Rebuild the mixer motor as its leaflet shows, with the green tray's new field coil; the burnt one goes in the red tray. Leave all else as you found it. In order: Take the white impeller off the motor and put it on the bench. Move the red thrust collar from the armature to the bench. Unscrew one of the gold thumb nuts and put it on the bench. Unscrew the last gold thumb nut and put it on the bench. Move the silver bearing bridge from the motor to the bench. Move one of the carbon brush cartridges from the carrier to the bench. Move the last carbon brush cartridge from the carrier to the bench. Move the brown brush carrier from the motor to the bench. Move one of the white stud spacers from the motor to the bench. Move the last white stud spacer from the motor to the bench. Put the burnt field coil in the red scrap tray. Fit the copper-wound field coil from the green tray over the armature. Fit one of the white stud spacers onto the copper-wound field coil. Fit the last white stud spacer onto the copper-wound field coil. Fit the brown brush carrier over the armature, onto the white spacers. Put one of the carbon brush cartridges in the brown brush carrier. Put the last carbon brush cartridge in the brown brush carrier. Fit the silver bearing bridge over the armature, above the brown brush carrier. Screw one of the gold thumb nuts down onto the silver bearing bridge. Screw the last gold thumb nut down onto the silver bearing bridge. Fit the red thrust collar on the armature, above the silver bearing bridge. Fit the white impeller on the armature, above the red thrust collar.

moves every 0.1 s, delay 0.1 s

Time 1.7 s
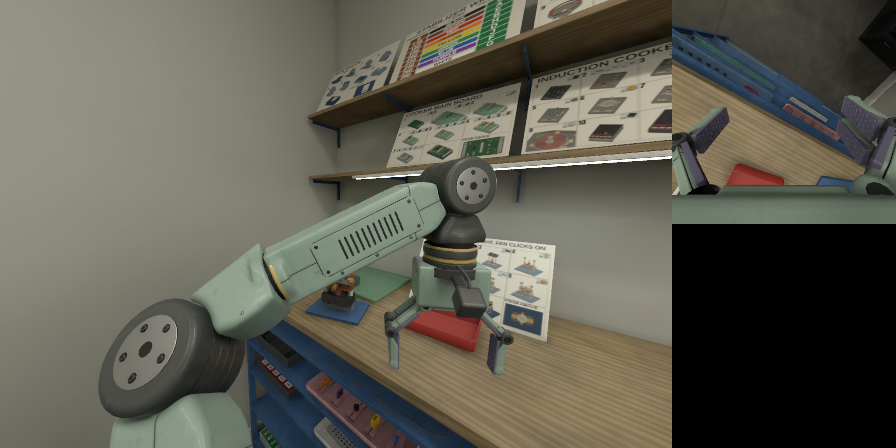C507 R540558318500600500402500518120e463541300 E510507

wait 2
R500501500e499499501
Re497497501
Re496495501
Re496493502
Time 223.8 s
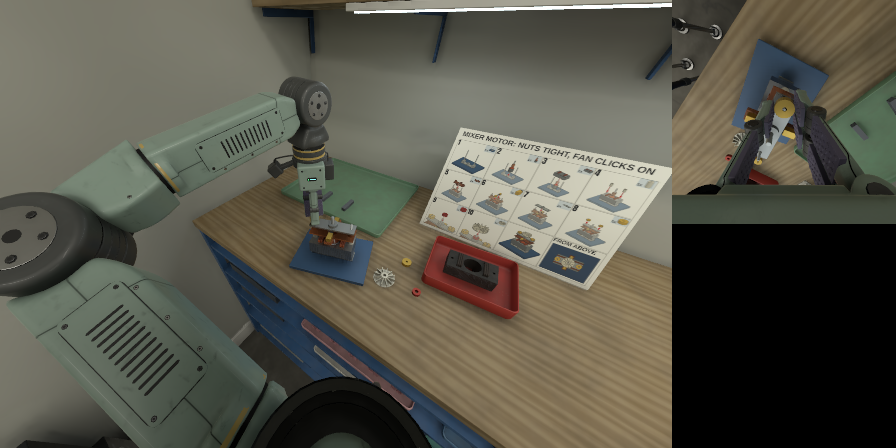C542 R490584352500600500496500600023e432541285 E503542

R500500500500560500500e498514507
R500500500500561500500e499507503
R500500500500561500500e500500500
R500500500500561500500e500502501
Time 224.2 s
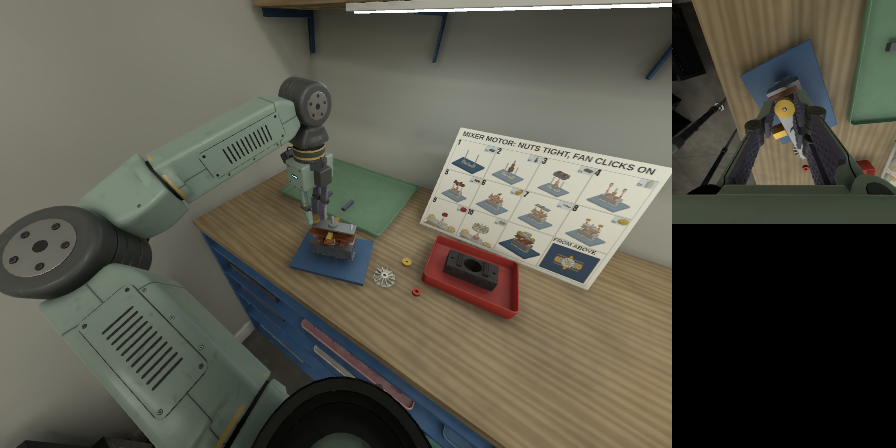C542 R489584352500600500575500566022e431547288 E503542

R500500500500560500500e500497499
R500500500500561500500e500501501
R500500500500560500500e500500500
R501500500500561500500e501500501
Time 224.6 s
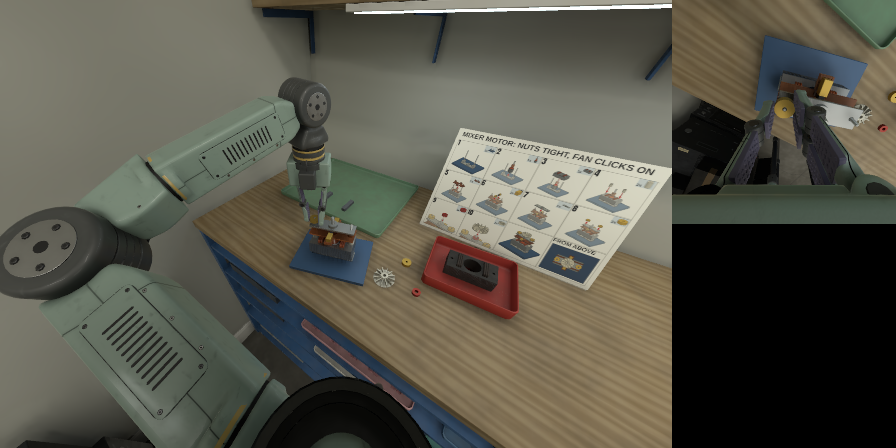C542 R489584352500600500599500483022e431548288 E503542

R501500500500561500500e501497499
R501500500500560500500e500500500
R500500500500560500500e500501501
R500500500500561500500e500502502
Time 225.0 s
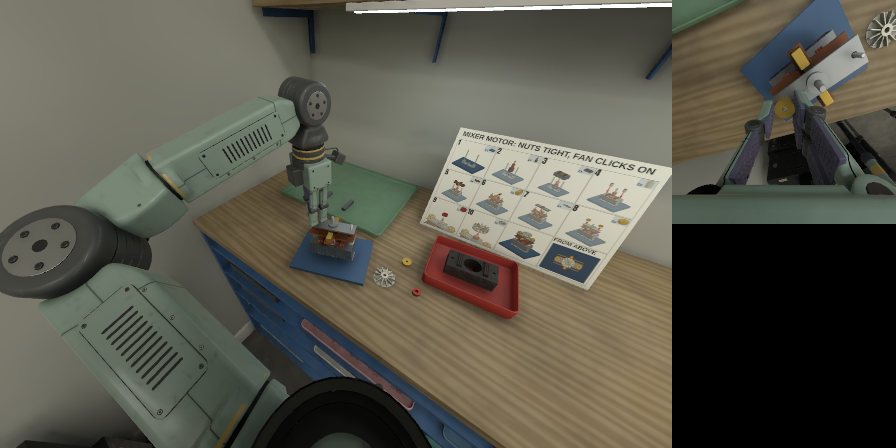C542 R489584352500600500548500412022e431547288 E503542

R500500500500560500500e500500500
R501500499500561500500e501497499
R500500499500560500500e500500500
R500500499500559500500e500500500
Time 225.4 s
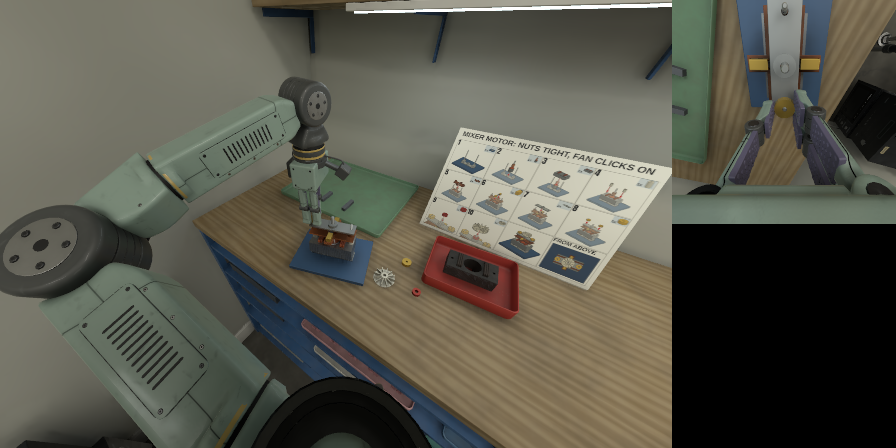C542 R490584352500600500460500408022e431547288 E503542

R500500499500559500500e500501501
R500500499500561500500e500497498
R500500499500561500500e500502501
R500500499500560500500e500499499
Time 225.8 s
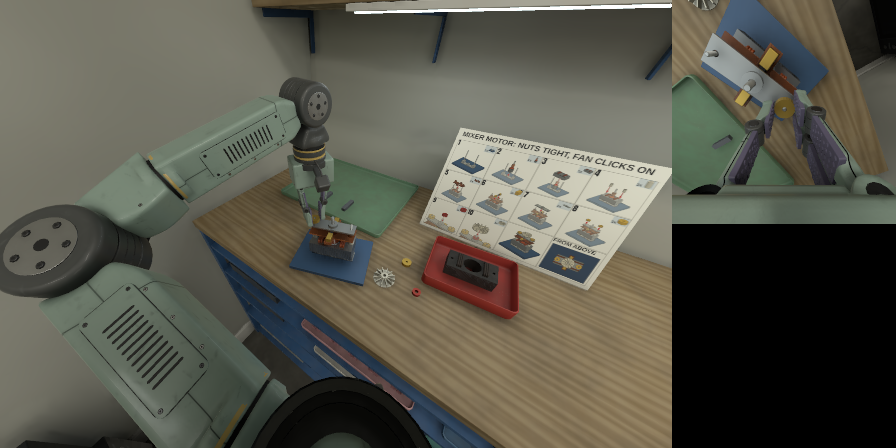C542 R490584352500600500404500473022e431547288 E503542

R500500500500560500500e499503501
R500500500500556500500
R500500500500536500500
R500500500500513500500
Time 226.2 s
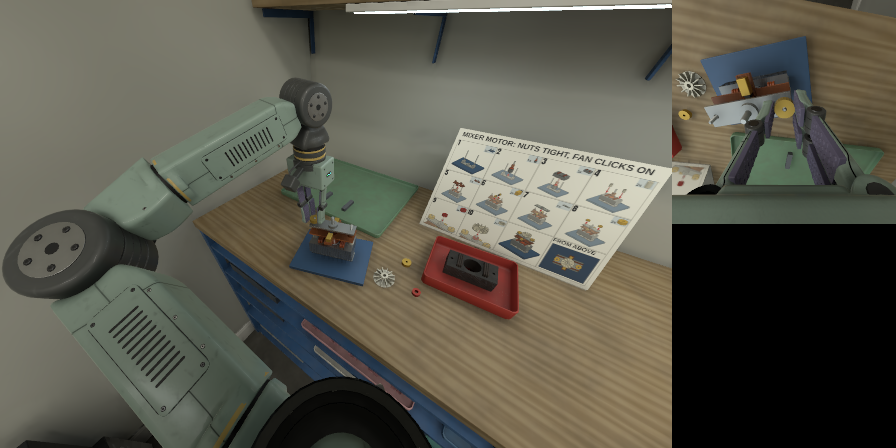C542 R490584352500600500415500553022e431550289 E503542

hold
hold
R500500500500475500514
R500500500500450500509
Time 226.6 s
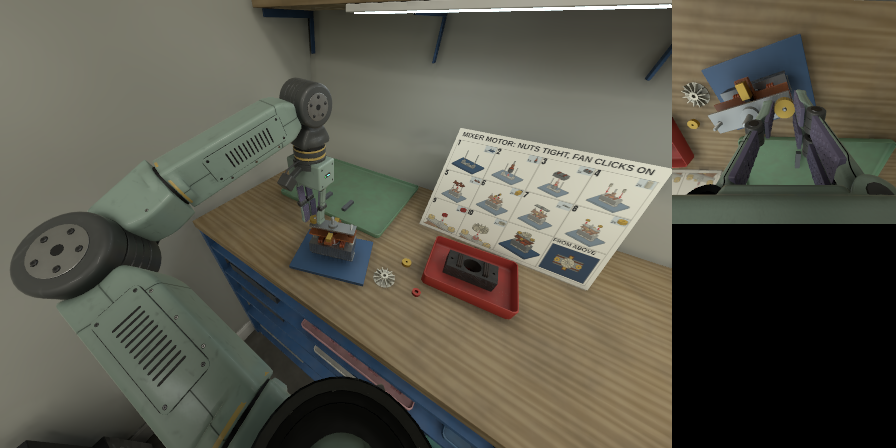C542 R490584352500600500415500553022e431551290 E503542

R500500500500441500500e503476488
R499500500500441500500
R499499500501440500500
R499500501501439500500e502489494
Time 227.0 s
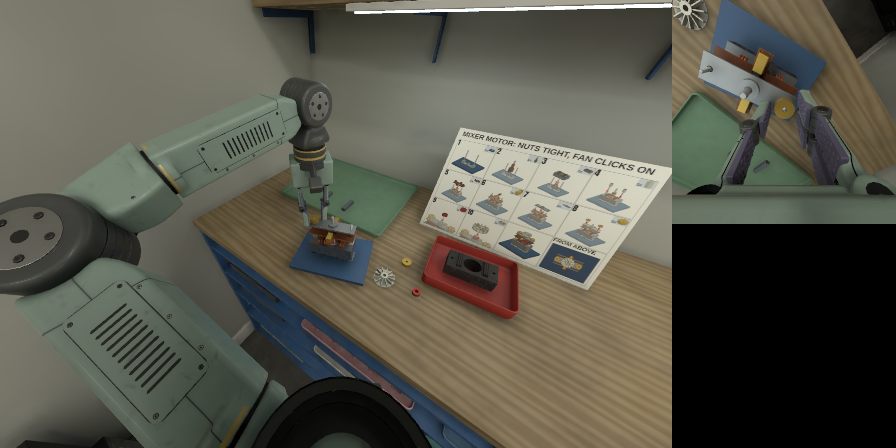C542 R490584352500600500405500470031e432542285 E503542

R500500500500439500500e500499500
R500500500500439499500e500501501
R500500500500441500500e499502500
R500500500500440500500e500499499
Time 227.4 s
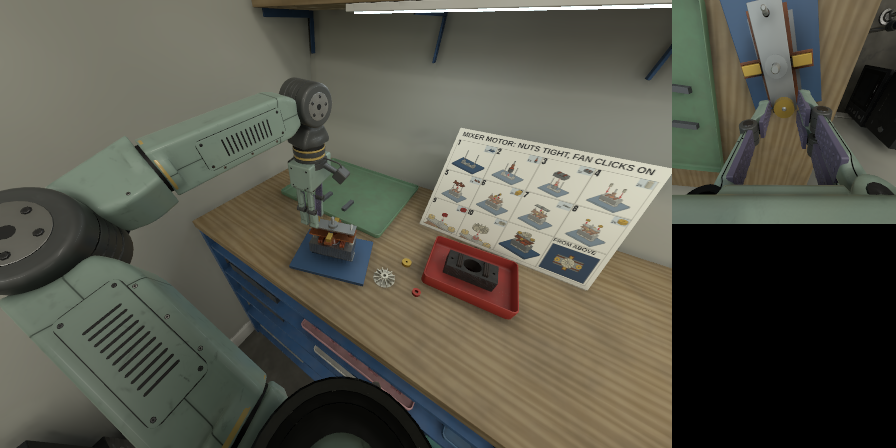C542 R489584352500600500466500406031e432539284 E503542

R500500500500441500500e500501500
R500500500500440500500e500500499
R500500500501440500500e500500500
R500499500500440500500e499501500
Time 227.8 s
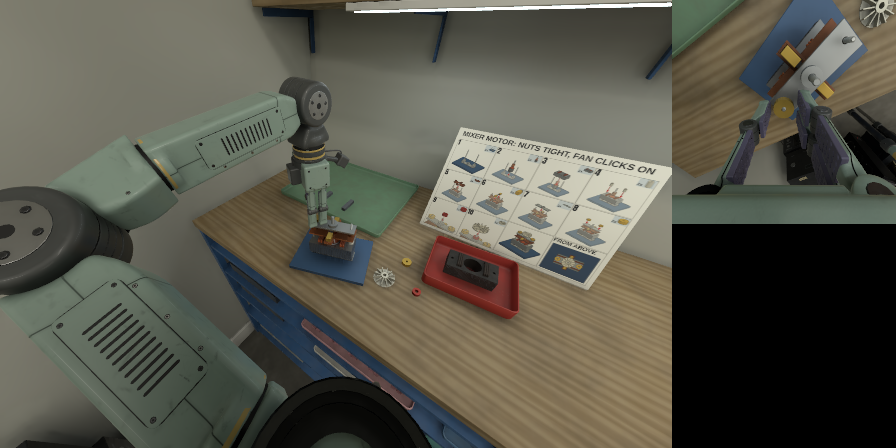C542 R490584352500600500551500414031e433539284 E503542

R500500500500440500500e500498499
R500500500500440500500e500500500
R500500500500441500500e500498498
R500500500500439500500e500500500
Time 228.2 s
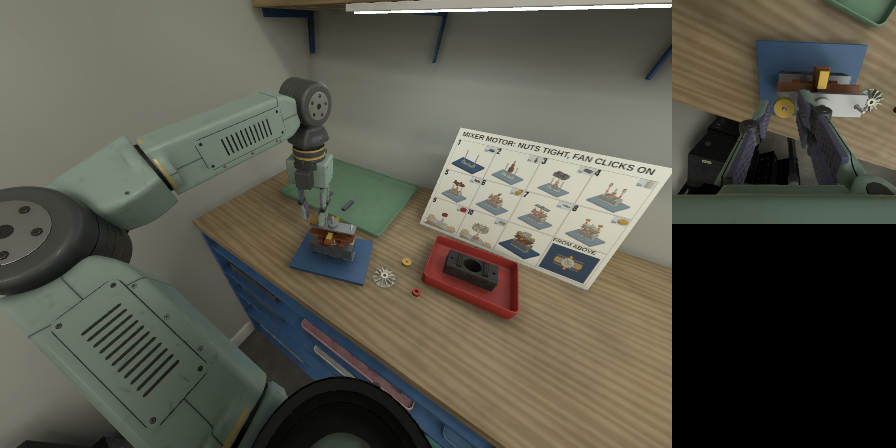C542 R490584352500600500599500486031e432539284 E503542

R500500500500440500500e500500500
R500500500500441500500e500500500
R500500500500439500500e499503501
R500500500500439500500e499501500
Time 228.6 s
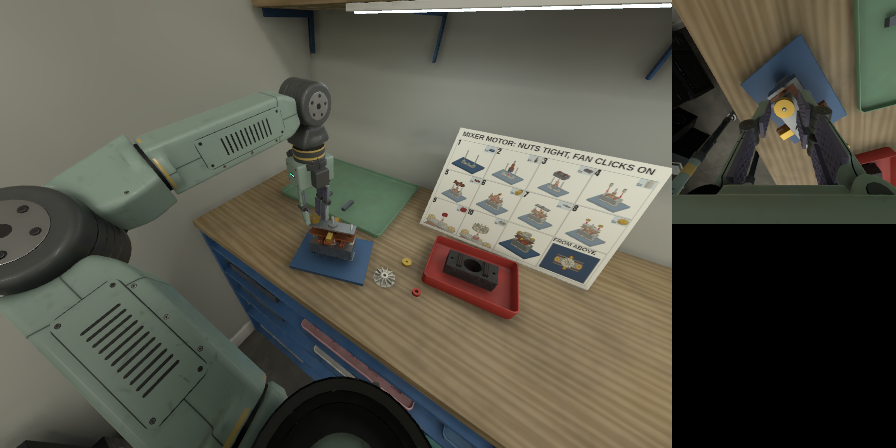C542 R489584352500600500573500569031e433539284 E503542

R500500500500440500500e500500500
R500500500500440500500e501496498
R501500500500440500500e501497499
R500500499500444500500
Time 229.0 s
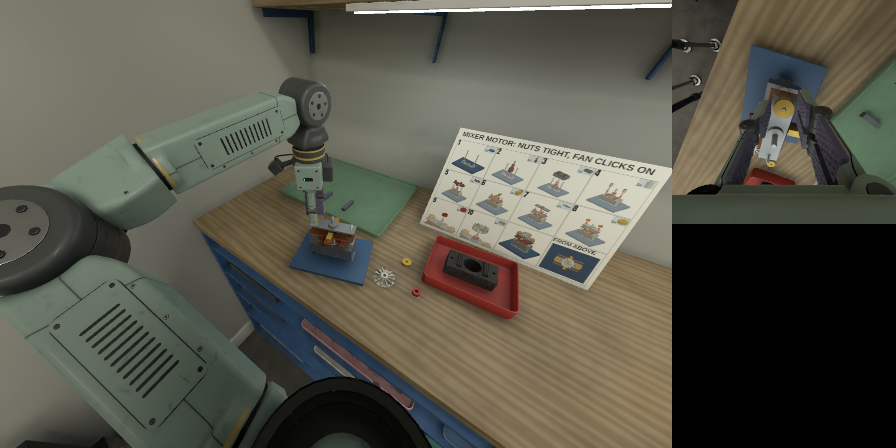C542 R490584352500600500492500600031e433538283 E503542

R500500499500464500500e503492496
R500499500500487500500
hold
hold
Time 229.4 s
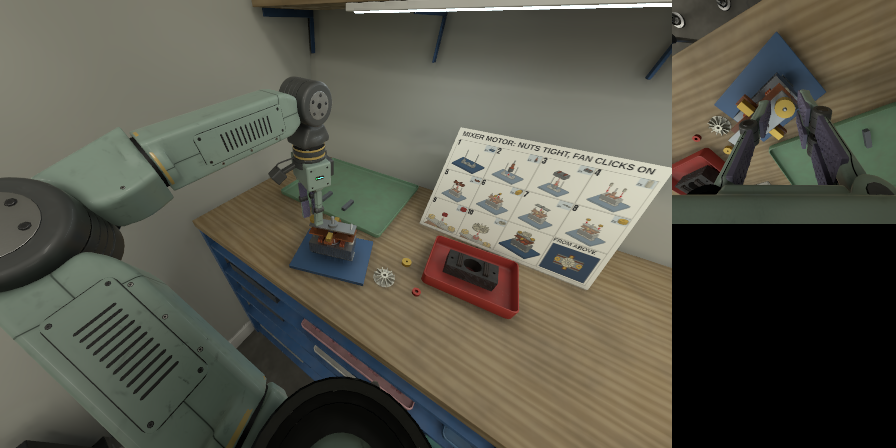C542 R490584352500600500450500587031e433536282 E503542

R500500500500502500482
R500500500500507500500
R500500500500526500500
R500500500500545500500
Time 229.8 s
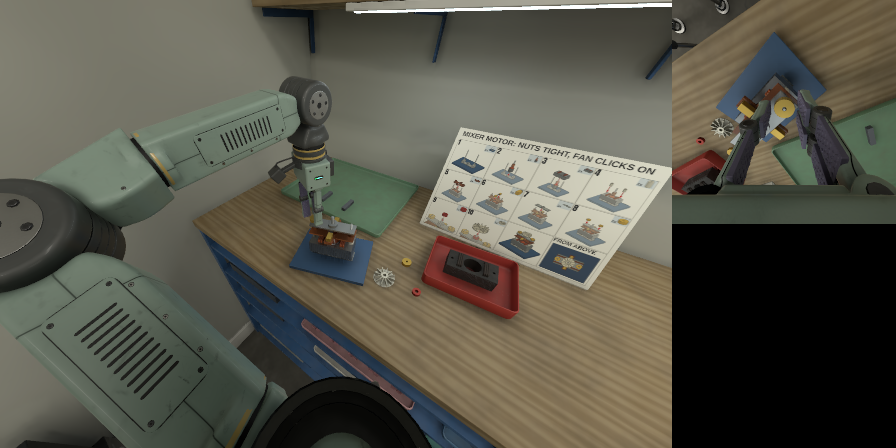C542 R490584352500600500459500591031e433536282 E503542

R500501500500556500500
R500501500500559500500
R500501500500559501500
R500500500500560501500e499509505
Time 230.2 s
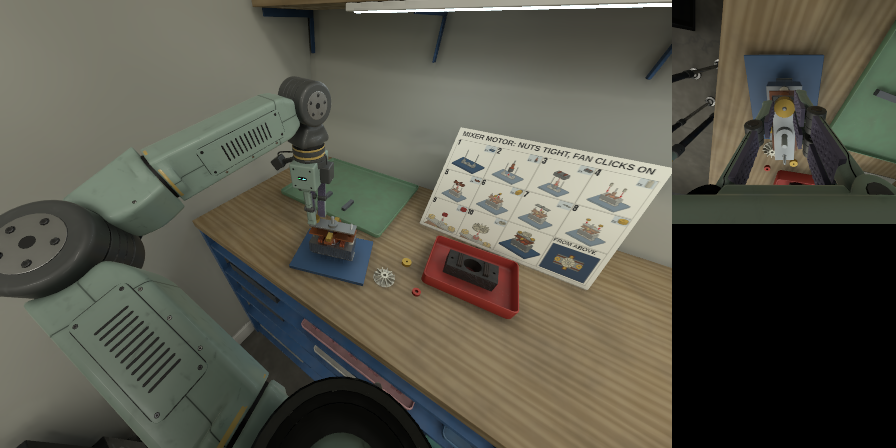C542 R490584352500600500540500592023e431544286 E503542

R500500500500560500500e500501501
R500500500500560500500e500500500
R500500501500561500500e500501501
R500500501500560500500e500501501
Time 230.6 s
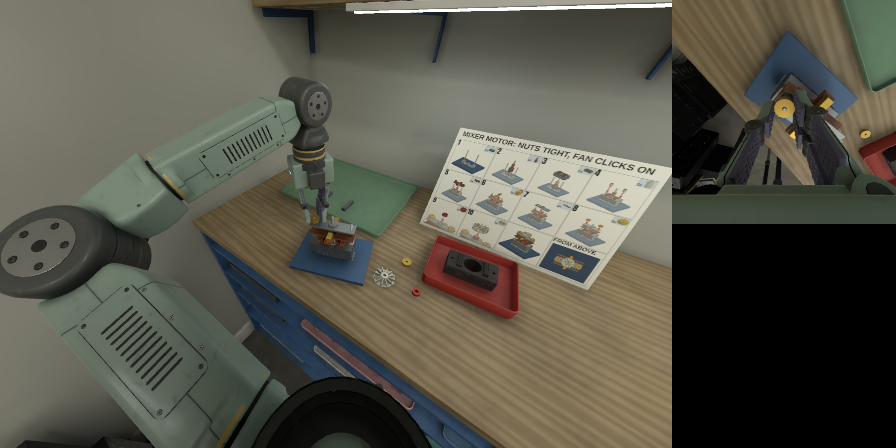C542 R489584352500600500596500526022e431547287 E503542

R500500501500560500500e500501501
R500500500500560500500e500501501
R500500500500561500500e501497499
R501500500500561500500e501500501
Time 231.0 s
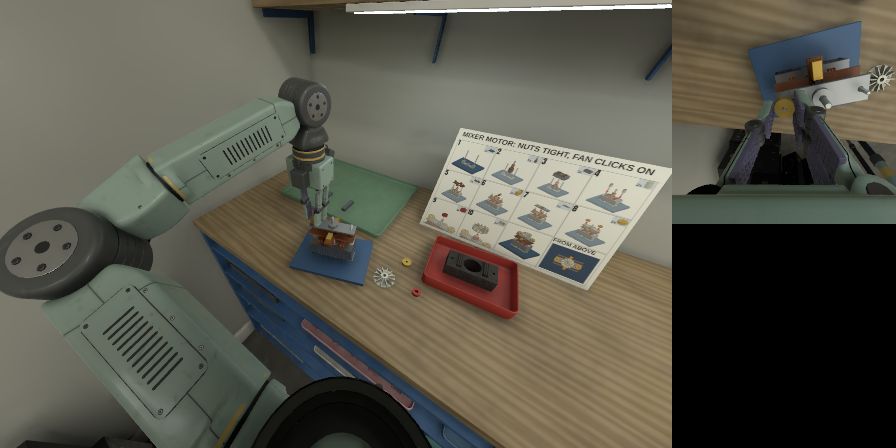C542 R489584352500600500581500442022e431548288 E503542

R501500500500560500500e501499500
R501500500500560500500e500501501
R501500500500559500500e501497500
R501500500500560500500e500501501
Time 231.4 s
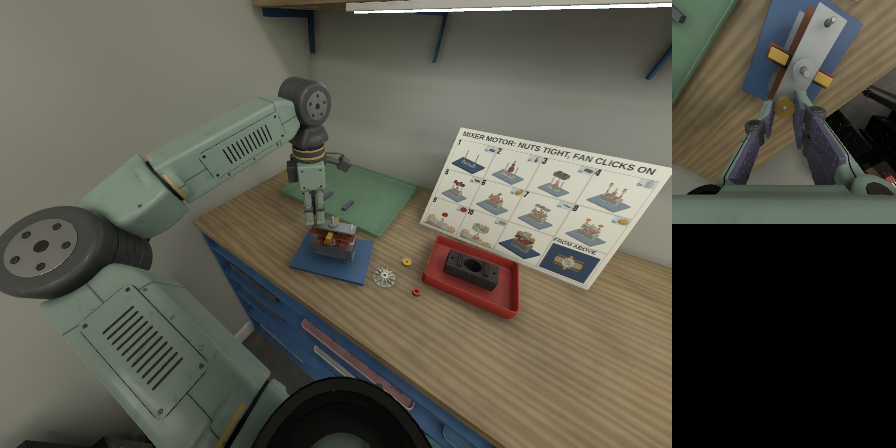C542 R489584352500600500506500400022e431548288 E503542

R501500499500561500500e501498500
R501500499500560500500e500503502
R500500499500561500500e500500500
R500500499500560500500e500499499
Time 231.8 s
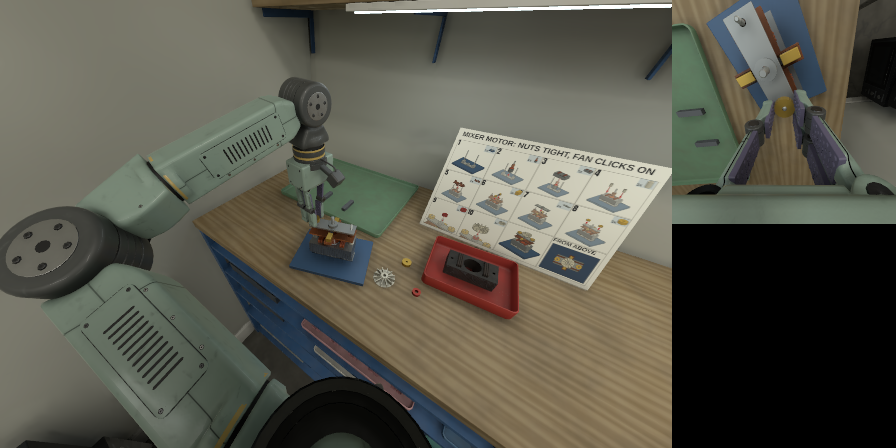C542 R490584352500600500425500434022e431548288 E503542

R500500499500560500500e500498499
R500500499500561500500
R500500499500560501500e500504502
R500500499500557501500e500502501
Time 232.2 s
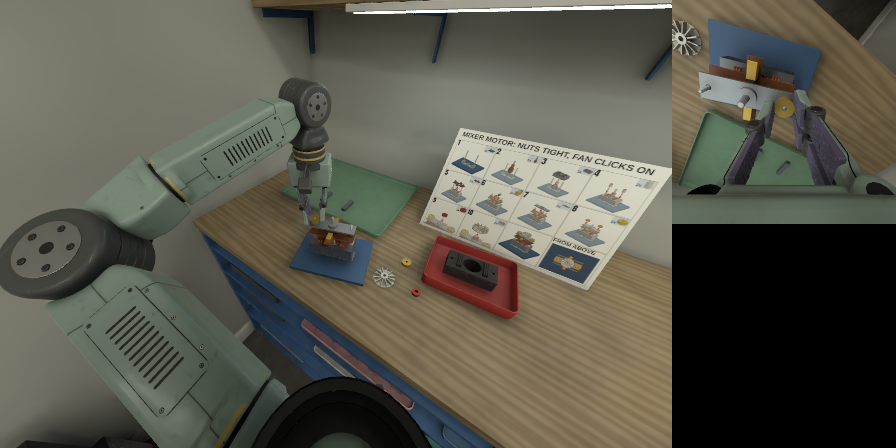C542 R490584352500600500402500518022e431549288 E503542

R500500499500534500500
R500500499500512500500
hold
hold
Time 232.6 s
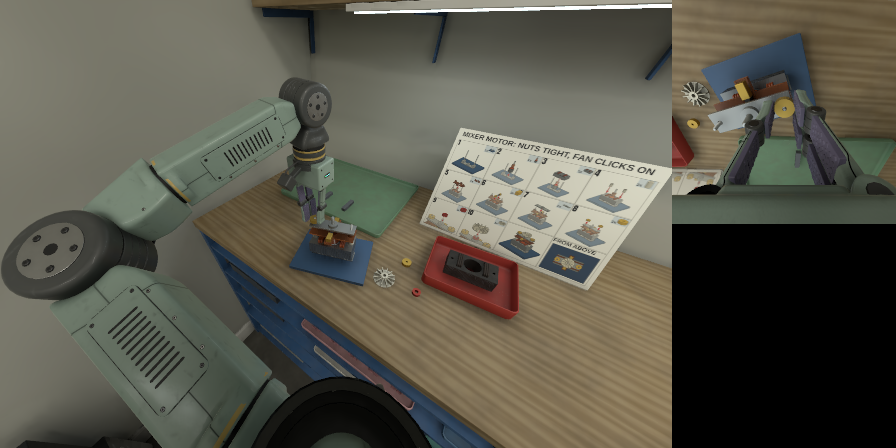C542 R490584352500600500418500557022e431550289 E503542

R500500500500475500514
R500500500500450500509e503480491
R500500499500441500500
R500499500500440500500
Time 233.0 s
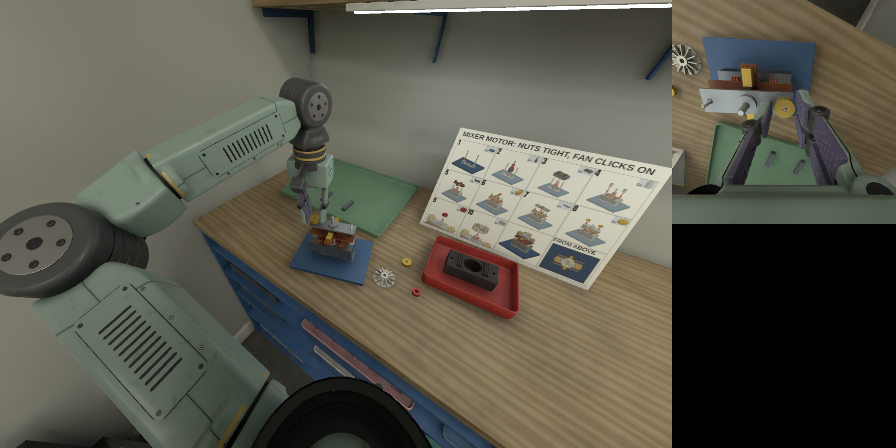C542 R490584352500600500401500514031e431546287 E503542

R499500500500439500500e504483492
R499500501500439500500e502491496
R500500500500439500500e499502501
R500500500500441499500e499502501
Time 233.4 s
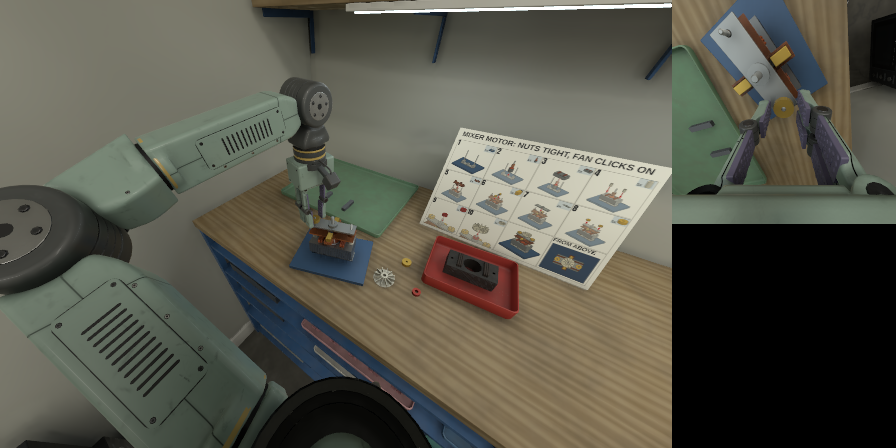C542 R490584352500600500428500431031e433539284 E503542

R500500500500439500500e499501499
R500499500500439500500e500501500
R500500501501440500500e500499499
R499500501500439500500e499501500
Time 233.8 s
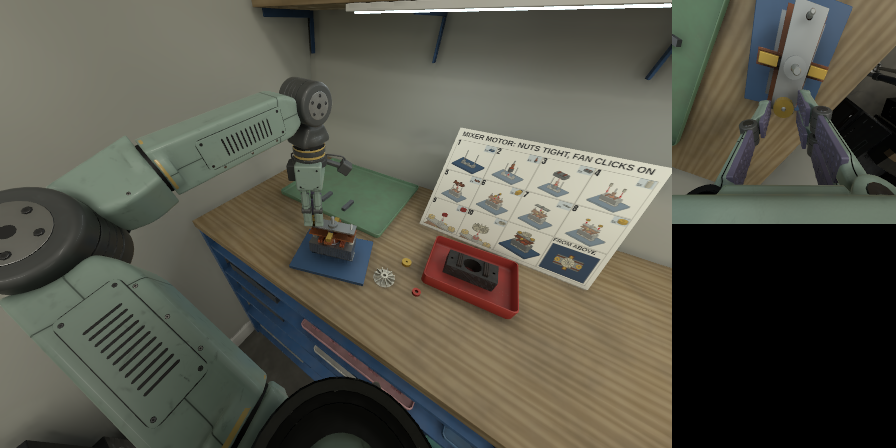C542 R490584352500600500509500400031e432539284 E503542

R500500500500441500500e500499499
R500500500500441500500e500500499
R500500499500441500500e500500499
R500500500500440500500e500499499
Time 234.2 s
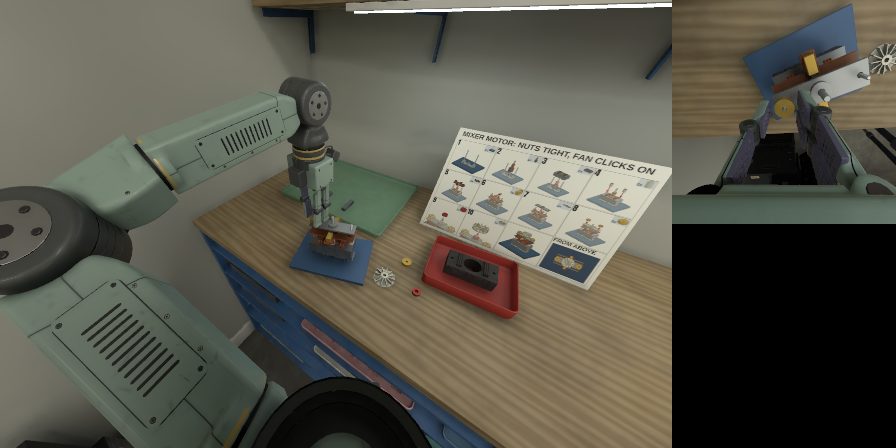C542 R489584352500600500583500445031e432539284 E503542

R500500500500440500500e499501500
R500500500500441500500e500498499
R500500500500439500500e500500500
R500500499500439500500e499504501
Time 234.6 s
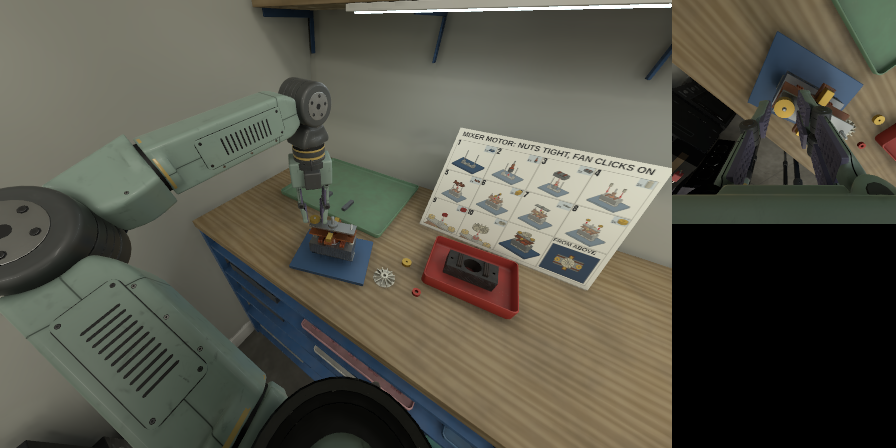C542 R489584352500600500595500530031e433539283 E503542

R500500500500439500500e500500500
R500500500500440500500e500501501
R501499500500439500500e500498499
R501500500500440500500e500500500
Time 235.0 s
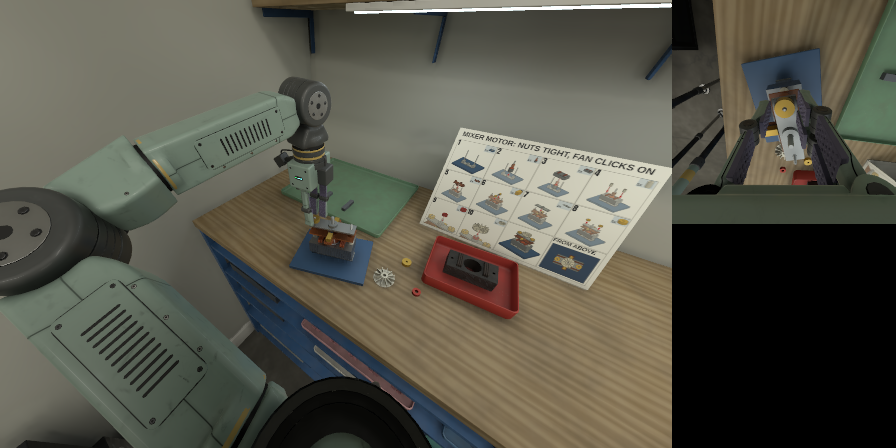C542 R489584352500600500535500594031e432539284 E503542

R500500500500440500500e502493497
R500500500500444500500
R500500500500464500500
R500500500500487500500
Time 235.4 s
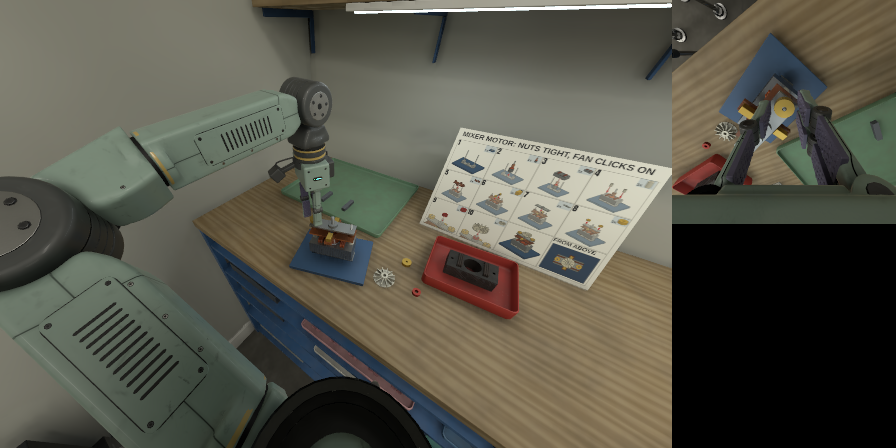C542 R490584352500600500455500589031e434536282 E503542

hold
hold
R500500500500502500482
R500500500500507500500
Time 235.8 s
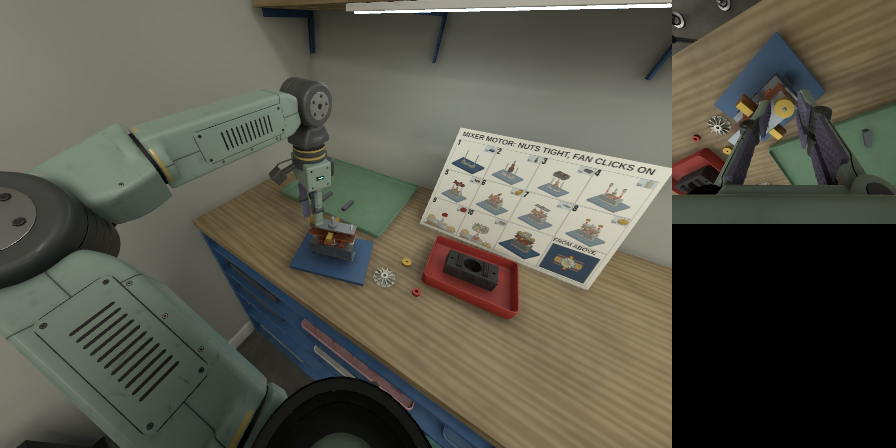C542 R490584352500600500451500587031e434534282 E503542

R500500500500526500500
R500500500500546500500
R500500499500556500500e493525511
R500500499500558500500
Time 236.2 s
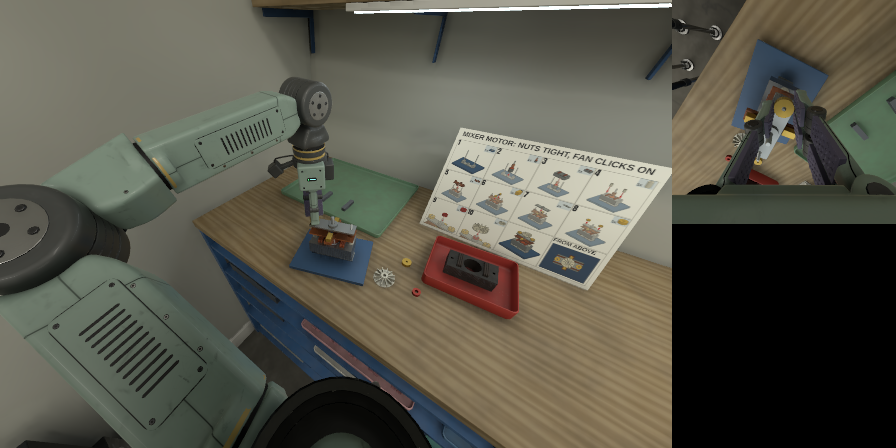C542 R490584352500600500497500600023e433538283 E503542

R500500499500559500500
R500500500500562500500e498514507
R500500500500562500500e500506504
R500500500500560500500e500499499
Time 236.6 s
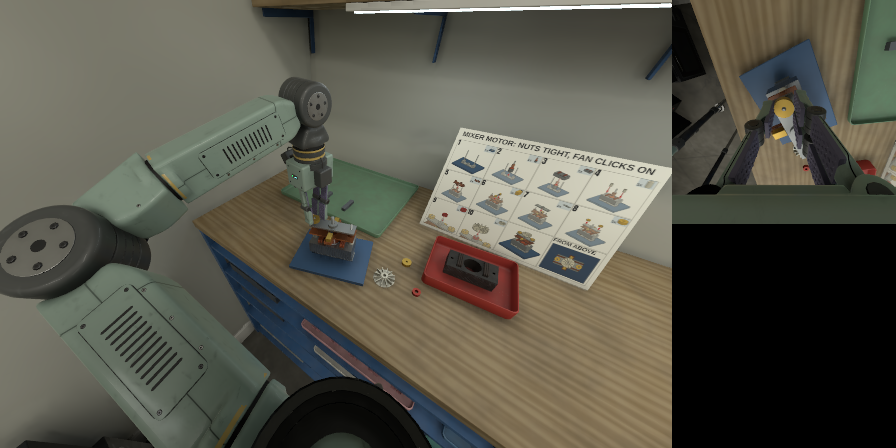C542 R490584352500600500575500566022e431547287 E503542

R500500500500560500500
R500500500500560500500e500499500
R500500500500561500500
R500500500500559500500e501498500
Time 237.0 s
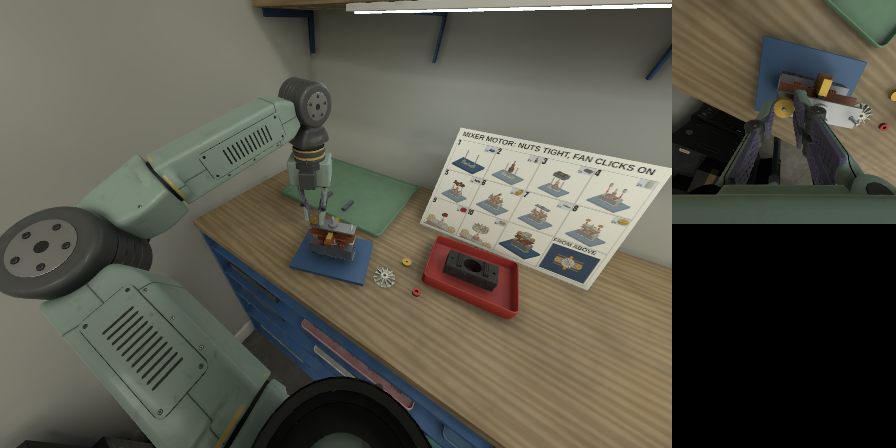C542 R490584352500600500598500482022e431548288 E503542

R500500500500560501500e501497499
R500500500500560501500e501496499
R500500500500561500500e500502501
R500500500500561500500e500500500
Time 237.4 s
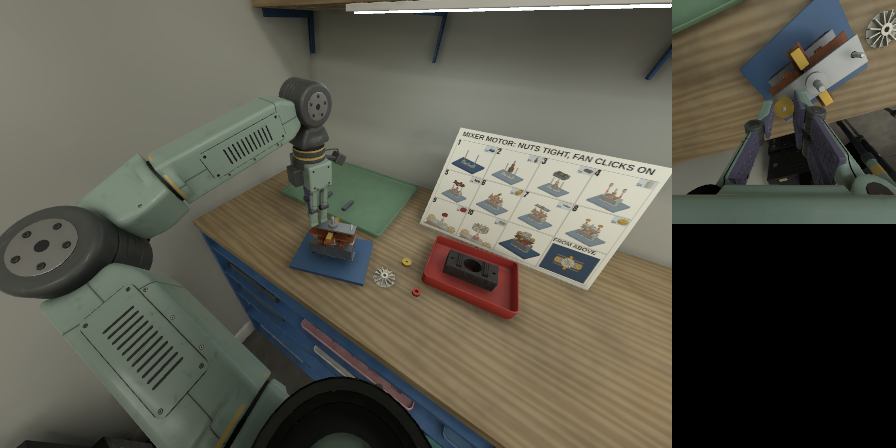C542 R490584352500600500548500412022e431548288 E503542

R500500500500561500500e500498499
R500500500500560500500e500498499
R500500500500560500500e500500500
R500500500500560500500e500501501
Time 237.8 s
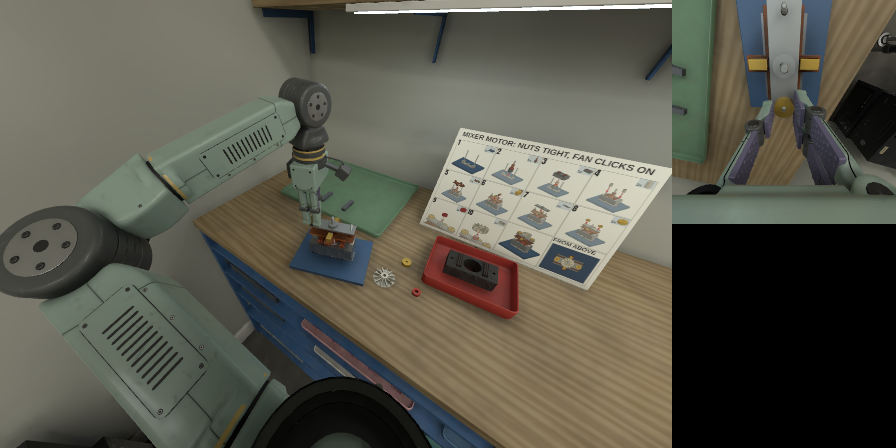C542 R490584352500600500461500408022e431547288 E503542

R500500500500559500500e500501501
R500500500500560500500e501500501
R500500500500561500500e501497499
R500500500500560500500e500501500
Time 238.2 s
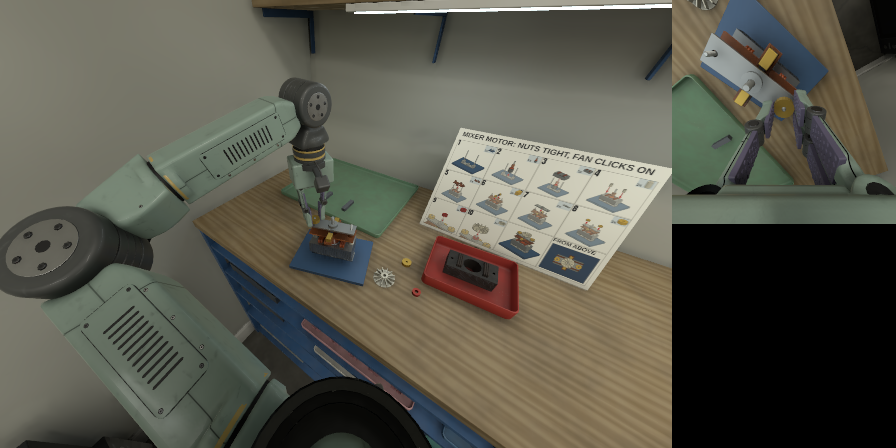C542 R490584352500600500404500472022e431548288 E503542

R500500500500561500500
R500500500500557500500
R500500500500536500500
R500500500500512500500
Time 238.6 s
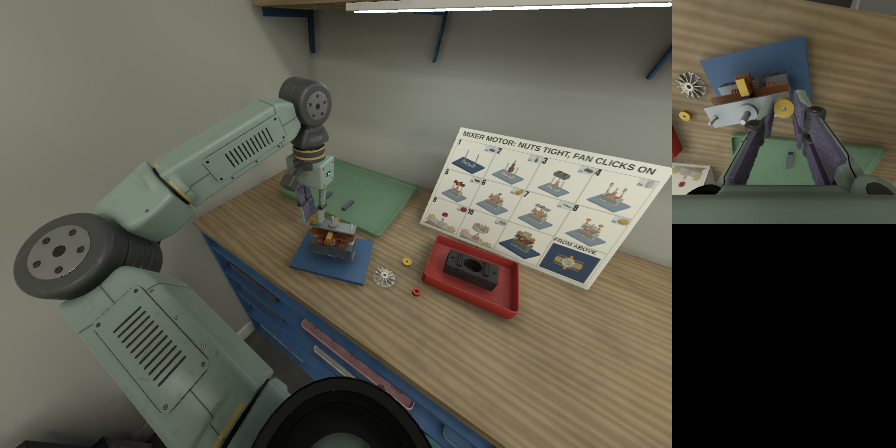C542 R490584352500600500415500553022e431552290 E503542

hold
hold
R500500500500476500514
R500500500500453500508e501481491
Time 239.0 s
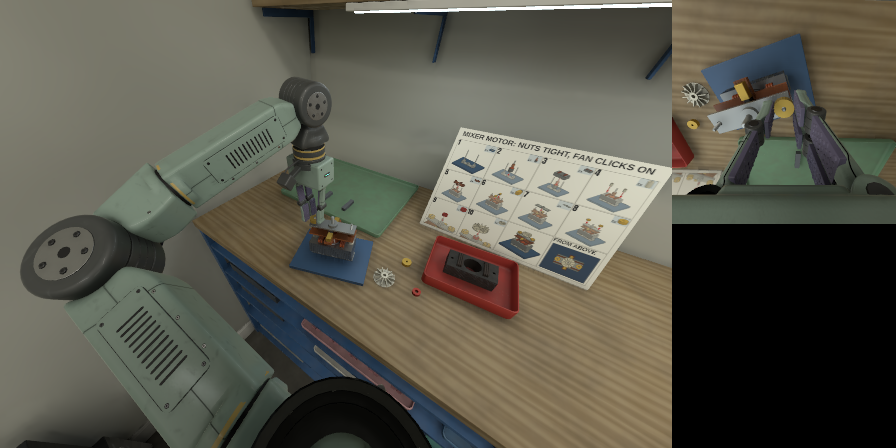C542 R490584352500600500415500553022e431553290 E503542

R501500500500445500500
R500499500500443500500
R500500500501442500500
R500500500501444500500
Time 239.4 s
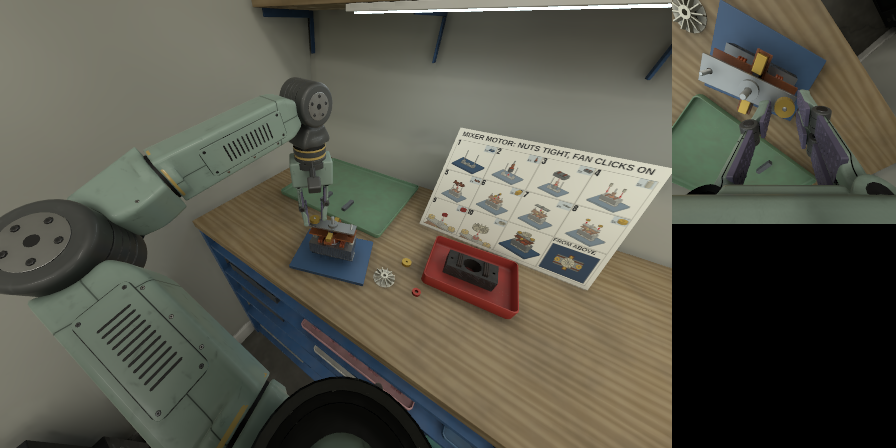C542 R490584352500600500404500474031e431545287 E503542

R500499500500443500500e503487494
R499499500500443499500e502492496
R500500500500444499500e499501499
R500500500500443500500e499502500
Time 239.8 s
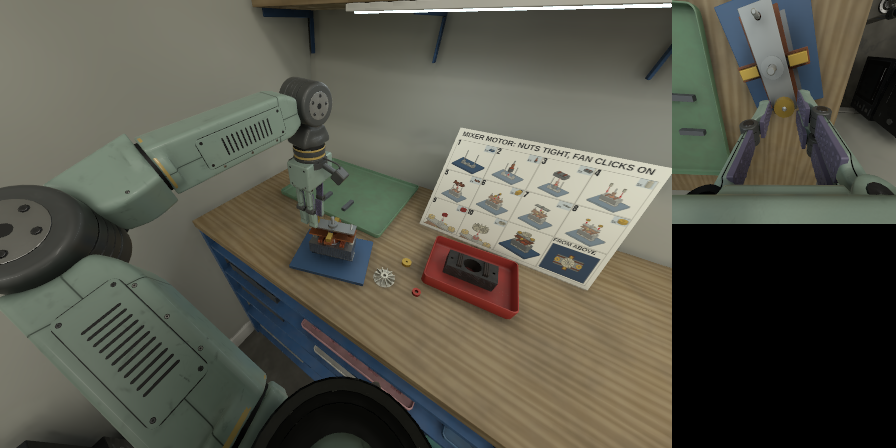C542 R490584352500600500456500410030e433539284 E503542

R500500500500443500500e500502501
R500500500500443500500e499502501
R500500500500443500500e500499499
R500500500500443500500e500499499
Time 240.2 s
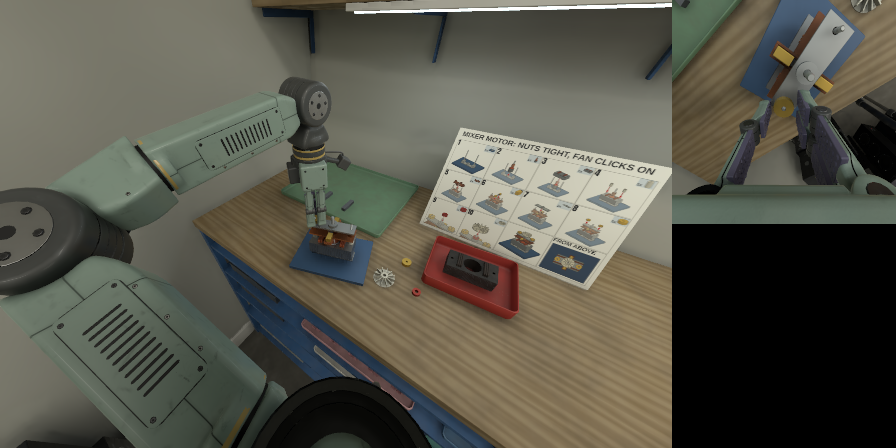C542 R490584352500600500538500407030e432540284 E503542

R499500500500443500500e500497498
R499500500500444500500e499501500
R500500500500443500500e500500500
R501500500500444500500e500502501
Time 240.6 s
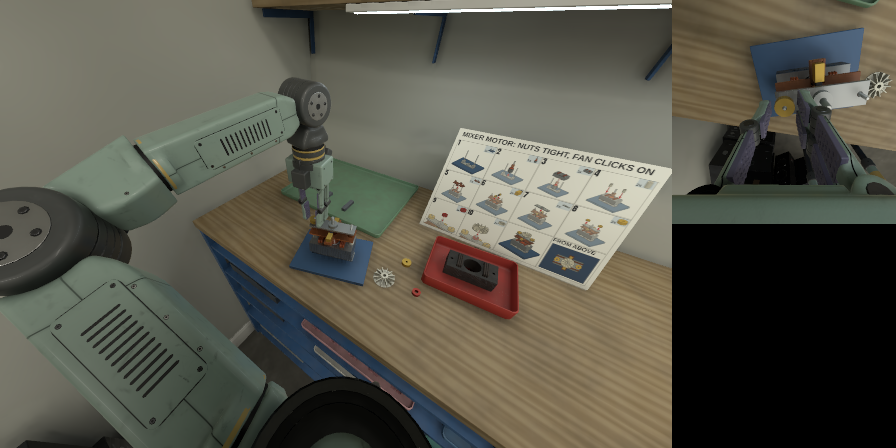C542 R489584352500600500595500468030e432539284 E503542

R500500500500444500500e500501501
R500500500500447500500e499502500
R500500500500467500500
R500500500500488500500
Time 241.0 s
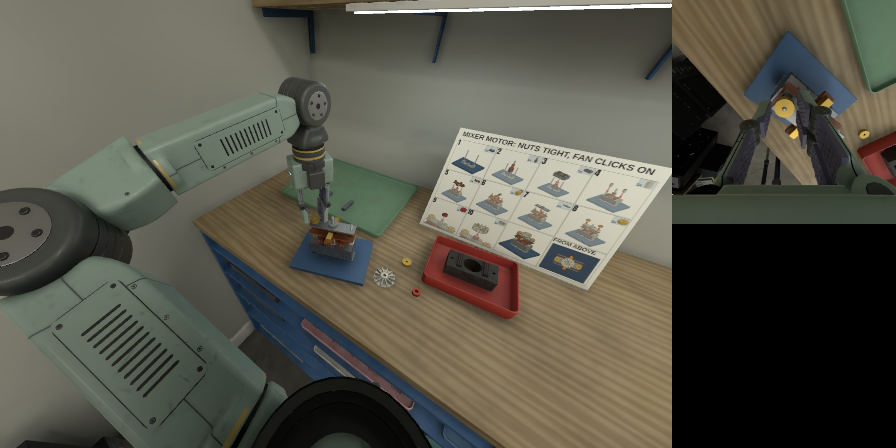C542 R489584352500600500590500543030e432539284 E503542

hold
hold
R500500500500501500482
hold
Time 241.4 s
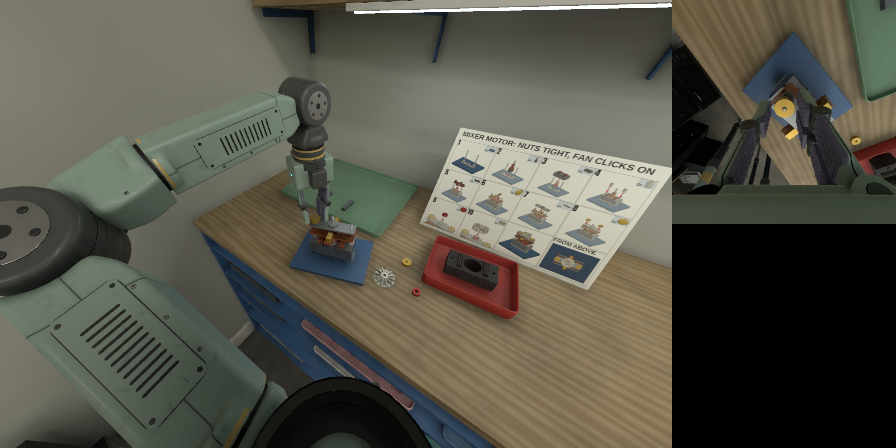C542 R489584352500600500588500548030e432539283 E503542

hold
hold
hold
hold
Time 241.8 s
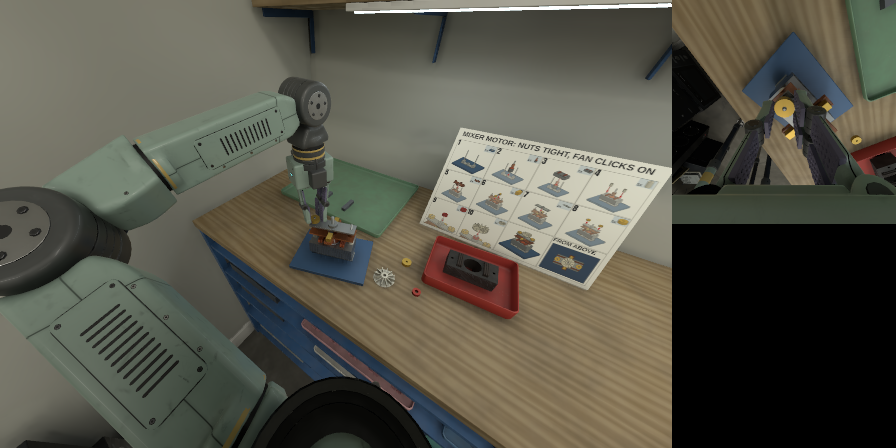C542 R489584352500600500588500547023e432539284 E503542

R500500500500504500500
R500500500500523500500
R500500500500544500500
R500500500500553500500
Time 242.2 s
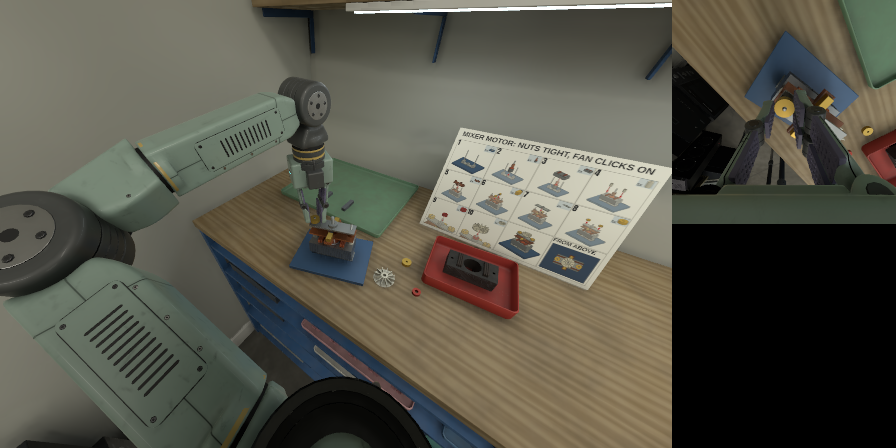C542 R489584352500600500597500525022e432540284 E503542

R500500500500555500500
R500500500500555500500e499509505
R500500500500556500500e500505503
R500500500500556500500e500498499
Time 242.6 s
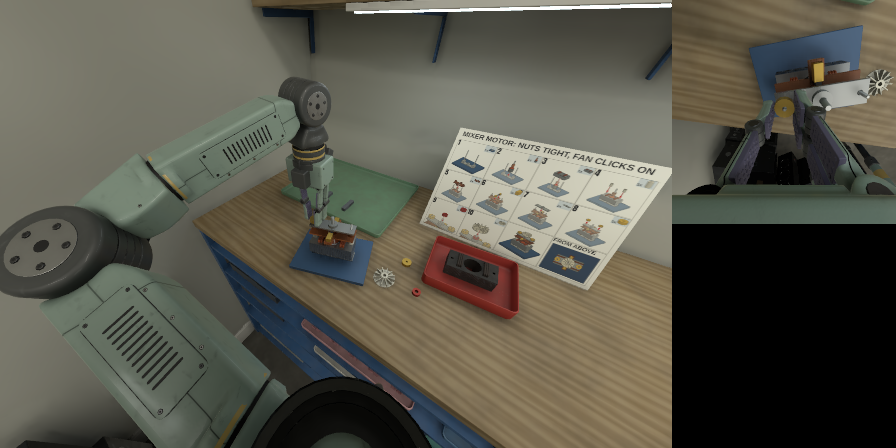C542 R489584352500600500584500446022e431547288 E503542

R500500500500555500500
R500500500500556500500e500498499
R500500500500555500500e500499499
R500500499500556500500e501496498
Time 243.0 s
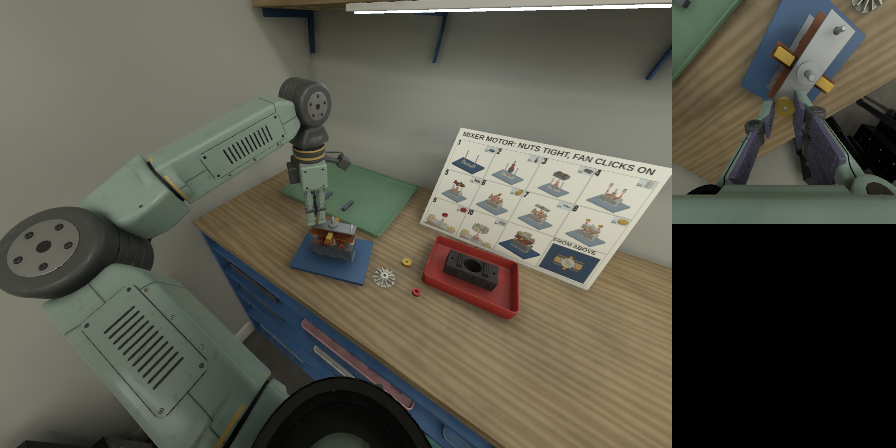C542 R490584352500600500517500401022e431548288 E503542

R500500499500556500500e500501501
R500500499500556500500e500498499
R500500499500555500500e500501501
R500500499500555500500e500499499
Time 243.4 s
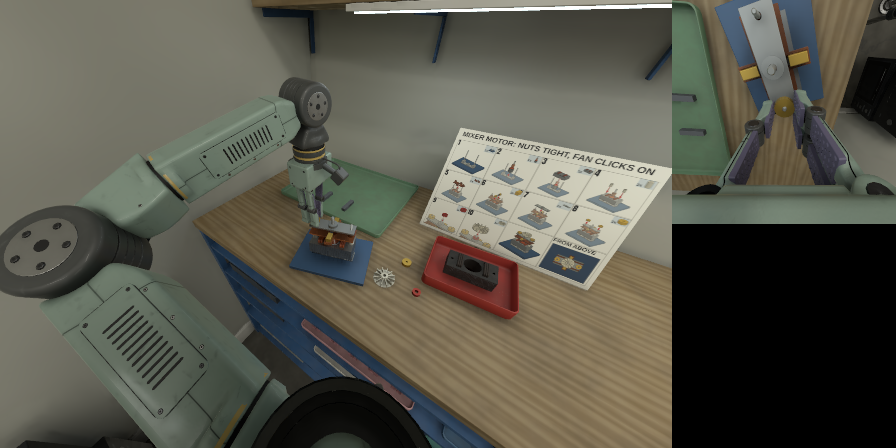C542 R490584352500600500439500421022e431547288 E503542

R500500500500557500500e500502501
R500500500500555500500e500498499
R500500500500556500500e500502501
R500500500500556500500
